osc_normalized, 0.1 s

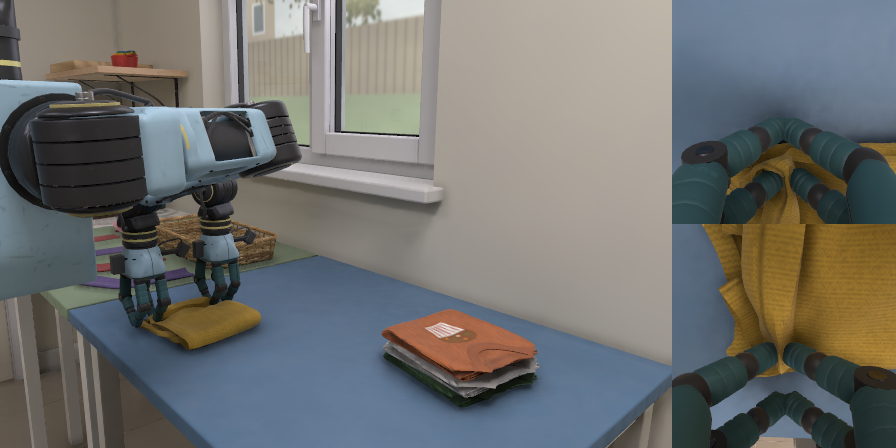R 278 131 26, 0 0 -100, 0 -100 0, 0, tips 18 -10 130, 19 7 129, -19 6 128, -19 -4 128. L 430 130 25, 0 0 -100, 0 -100 0, 0, tips 18 5 131, 19 -5 132, -19 -7 130, -19 10 129. Base. Camera -124 -758 392, 69 69 -21, 71 -70 1

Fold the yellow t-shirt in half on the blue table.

[0.000, -0.018, 0.024, 0.000, 0.000, 0.000, 1.00, 0.000, 0.000, 0.000, 0.000, 0.000, 0.000, 0.000, 0.000, 0.000, 0.000, 0.000, 0.000, 0.001, -0.015, 0.023, 0.000, 0.000, 0.000, 1.00, 0.000, 0.000, 0.000, 0.000, 0.000, 0.000, 0.000, 0.000, 0.000, 0.000, 0.000, 0.000, 0.000, 0.000, 0.000]
